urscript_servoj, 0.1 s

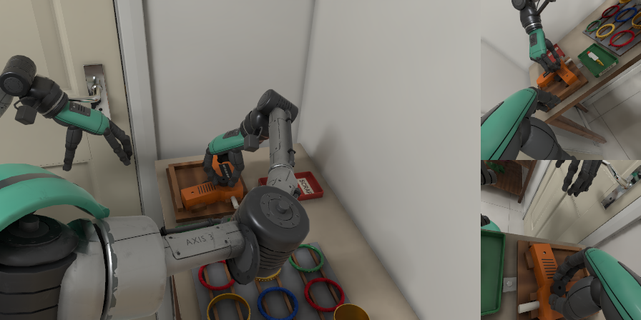R joints 77 29 -66 63 103 -83 -73, 563 -103 59, -1 -1 -100, -21 98 0, 20, tips 16 29 124, 24 63 125, 7 65 125, -10 43 56, -22 41 51. L joints 27 28 -18 138 46 -101 6, 392 96 129, 0 0 -100, -73 69 0, 96, tips 15 12 123, 21 -106 124, 4 -106 125, -13 -107 122, -28 -104 102. Torso joints 234. Base. Camera -71 -519 659, 70 41 -58, 53 -85 3
servoj([1.3391, 0.5078, -1.1482, 1.1068, 1.7959, -1.4481, -1.2790]) # right
rq_move(202) # right
set_thumb([0.016, 0.029, 0.124]) # right
set_index([0.024, 0.063, 0.125]) # right
set_middle([0.007, 0.065, 0.125]) # right
set_ring([-0.010, 0.043, 0.056]) # right
set_little([-0.022, 0.041, 0.051]) # right
servoj([0.4777, 0.4824, -0.3135, 2.4039, 0.7956, -1.7655, 0.0996]) # left
rq_move(0) # left
set_thumb([0.015, 0.012, 0.123]) # left
set_index([0.021, -0.106, 0.124]) # left
set_middle([0.004, -0.106, 0.125]) # left
set_ring([-0.013, -0.107, 0.122]) # left
set_little([-0.028, -0.104, 0.102]) # left
set_torso([0.234])
set_base([0.000, 0.000, 0.0000])

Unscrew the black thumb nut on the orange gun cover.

servoj([1.2819, 0.6447, -1.1426, 1.3551, 1.6777, -1.2175, -0.8466]) # right
rq_move(197) # right
set_thumb([0.016, 0.028, 0.124]) # right
set_index([0.024, 0.065, 0.126]) # right
set_middle([0.007, 0.067, 0.125]) # right
set_little([-0.021, 0.041, 0.051]) # right
set_base([0.000, 0.000, -0.0001])
